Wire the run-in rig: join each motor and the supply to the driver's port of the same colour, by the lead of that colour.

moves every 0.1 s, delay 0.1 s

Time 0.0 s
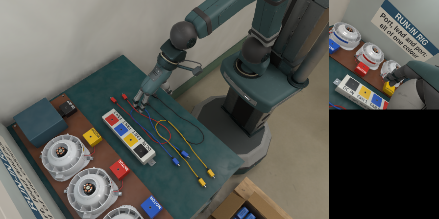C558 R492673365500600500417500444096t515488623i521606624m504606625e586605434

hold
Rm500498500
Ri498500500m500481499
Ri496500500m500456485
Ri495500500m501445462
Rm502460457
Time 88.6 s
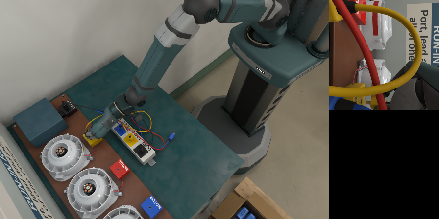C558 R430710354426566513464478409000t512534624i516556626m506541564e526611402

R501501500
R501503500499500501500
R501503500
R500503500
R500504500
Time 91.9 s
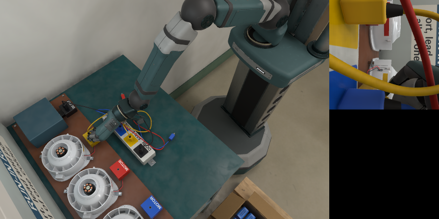C558 R431717355425565513465477409000t507539622i516559627m507545563e524615401

hold
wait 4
R501505503
R501503502
R501503502
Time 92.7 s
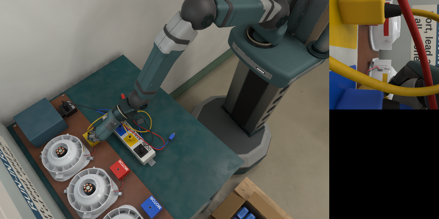C558 R431716355425565513465477409000t508539623i516559627m507545563e524615401

R501503502t511531485
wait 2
R501502501t506516494i503480492
R500500501t500499500i500499500
Rt500498500i499502500
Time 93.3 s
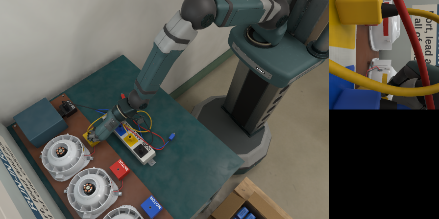C558 R431716355425565513464478409000t508538623i517559627m507545562e524615401

R501499501501500500500t500496500i499504500
R505490500501499500500t502490500i499509498m500500502
R510479498t505479501i500520498m500497504
R516465497500498500500t505482501i499517498m500499507
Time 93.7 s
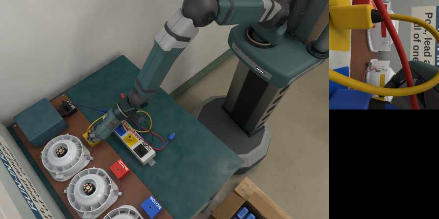C558 R432713355426565513465479409010t509531623i516567626m507545564e525613401

R522454497t504489501i499508500m500500506
R530449498496499497500t503496500m500500506
R537450500492502494500m500500505
R540457502487505489500
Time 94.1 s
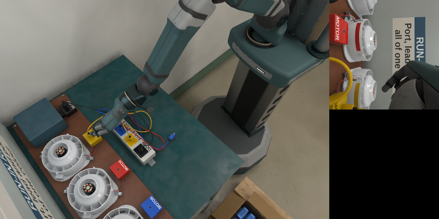C558 R444694354427568509466476409030t514516624i515579625m507543572e534596404

R540467504482508486500
R539478506479511484500
R537487507478512482500
R534494507478513482500
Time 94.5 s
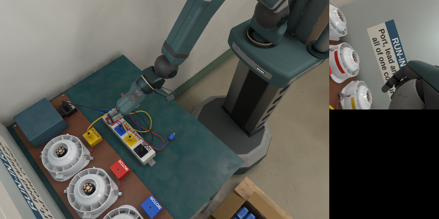C558 R462681355443582497449462423030t515516624i515579626m507543574e548579410

R532499508479513482500
R531503508479513483500
R531507508479514483500
R530511508479514482500
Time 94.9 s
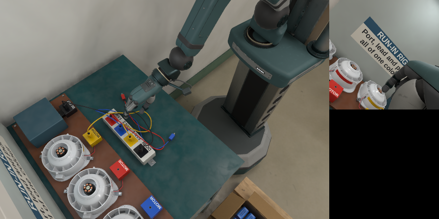C558 R477681358464591477425458450030t515516624i515579626m507543574e556573414

R529514508479514482500
R528517508479515483500
R528521508479515483500
R528525507480514483500
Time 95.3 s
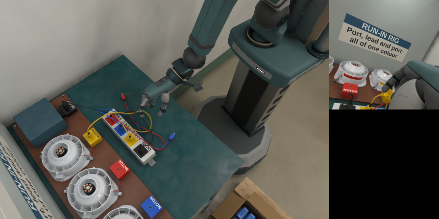C558 R490688361481587455407469481030t515516624i515579626m507543574e557572415

R528529506481514483500
R526535504482513484500
R523539503484511486500
R517539501489508490500
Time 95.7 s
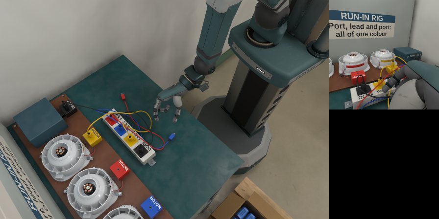C558 R502701363490575434401492506030t515516624i515579626m507543574e551578409

R511535499493504494500
R506527497
R502519497
R501509499
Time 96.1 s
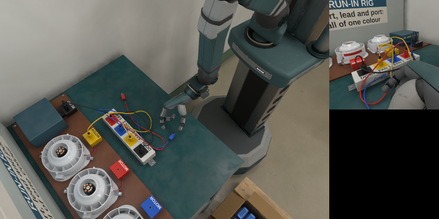C558 R507714362491569428401500512030t515516624i515579626m507543574e541591400

R500503500
R500500500
hold
R500500500t500505501i500495500
R500504498500500500500
R499509495500499500500i500494500
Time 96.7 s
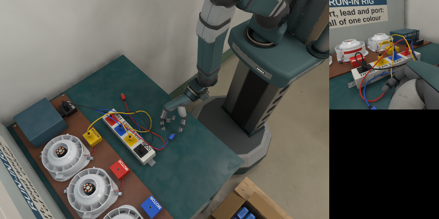C558 R507716362492569429401500512030t515516624i515579626m507543574e540594398

R499513494t500505500i500494500
R499514494500499500500t500505500i500494500
R500514496t500506500i500494500
R500512497t500506500i500494500
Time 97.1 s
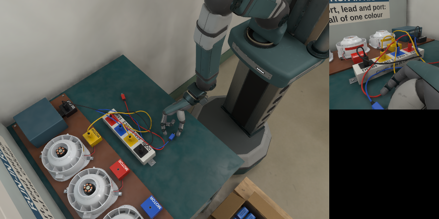C558 R507721360493569428401500510020t515522625i515571626m507543574e538599395

R500508499t500506500i500494500
R499505499t500506500i501493500
R499503500500500500500t500505500i501493500
R500501500t500506500i501493500
